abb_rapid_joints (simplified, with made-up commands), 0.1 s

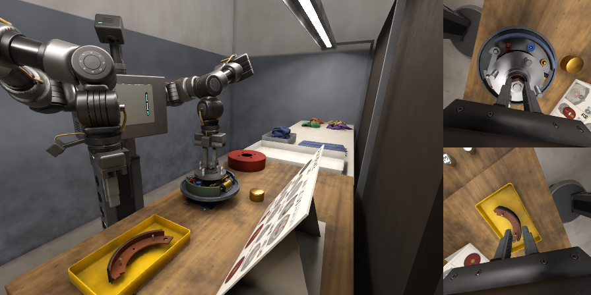R joints 113 26 -117 97 -72 19 72, 550 -225 172, 0 0 -100, -100 5 0, 22. L joints 111 21 -114 115 -67 11 117, 469 155 142, 1 0 -100, 91 41 1, 23. Torso joints 752. Base. Camera 1039 -355 425, -68 68 -27, 70 71 2
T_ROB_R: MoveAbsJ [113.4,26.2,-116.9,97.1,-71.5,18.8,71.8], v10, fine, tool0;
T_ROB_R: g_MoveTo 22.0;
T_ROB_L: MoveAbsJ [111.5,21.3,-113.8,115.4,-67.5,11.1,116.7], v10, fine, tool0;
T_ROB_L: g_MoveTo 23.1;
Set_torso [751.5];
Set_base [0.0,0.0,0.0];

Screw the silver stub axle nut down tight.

T_ROB_R: MoveAbsJ [113.4,26.3,-116.9,97.1,-71.5,18.8,71.8], v10, fine, tool0;
T_ROB_L: MoveAbsJ [112.5,20.8,-115.6,115.6,-65.5,11.4,88.1], v80, fine, tool0;
T_ROB_L: g_MoveTo 0.0;
Set_base [-0.1,0.0,0.0];
